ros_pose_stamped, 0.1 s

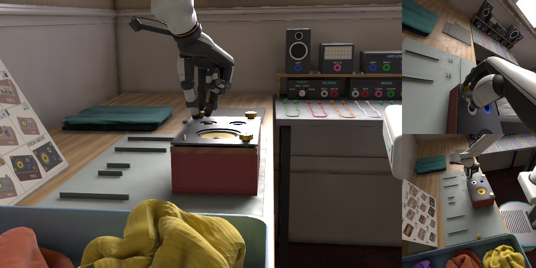R 605 -110 136, 1 0 -100, -26 -97 0, 15, tips 21 49 176, 34 86 178, 8 84 176, -14 58 82, -31 58 74. Base. Camera 257 999 347, 29 -93 -23, -96 -29 -2
pose: {position: {x: 0.6055, y: -0.1099, z: 0.1356}, orientation: {x: -0.992, y: 0.129, z: -0.004, w: 0.000}}
gripper: {position: 0.0147}
thumb: {thumb_x: 0.0208, thumb_y: 0.0488, thumb_z: 0.1756}
index: {index_x: 0.0338, index_y: 0.0856, index_z: 0.1776}
middle: {middle_x: 0.0083, middle_y: 0.0839, middle_z: 0.1764}
ring: {ring_x: -0.0142, ring_y: 0.0585, ring_z: 0.0817}
little: {little_x: -0.0306, little_y: 0.0583, little_z: 0.0743}
base: {forward: 0.0000, left: 0.0000, turn_left: 0.000}

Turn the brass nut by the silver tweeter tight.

pose: {position: {x: 0.6068, y: -0.1121, z: 0.1348}, orientation: {x: -0.935, y: 0.354, z: 0.000, w: 0.002}}
gripper: {position: 0.0000}
thumb: {thumb_x: 0.0238, thumb_y: 0.0647, thumb_z: 0.1706}
index: {index_x: 0.0319, index_y: 0.0770, index_z: 0.1745}
middle: {middle_x: 0.0083, middle_y: 0.0786, middle_z: 0.1744}
ring: {ring_x: -0.0142, ring_y: 0.0604, ring_z: 0.0798}
little: {little_x: -0.0305, little_y: 0.0592, little_z: 0.0723}
base: {forward: -0.0001, left: 0.0001, turn_left: 0.000}
